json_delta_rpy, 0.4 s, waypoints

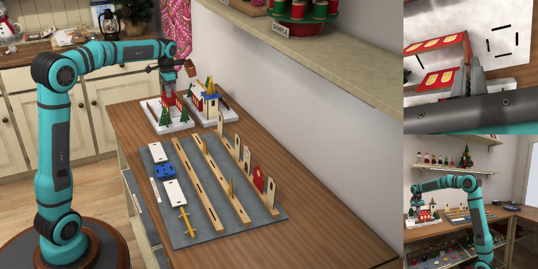R 721 176 89, 0 0 -100, 27 96 0, 3. Base. Camera -140 -1181 893, 51 66 -54, 78 -62 -2

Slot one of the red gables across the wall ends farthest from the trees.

{"arm": {"position": {"x": 0.4, "y": -0.2, "z": -0.4}, "rotation": {"roll": 0.0, "pitch": -0.1, "yaw": 0.0}, "grip": 0.16}, "base": {"forward": -0.2, "left": -0.1, "turn_left": 0.0}}
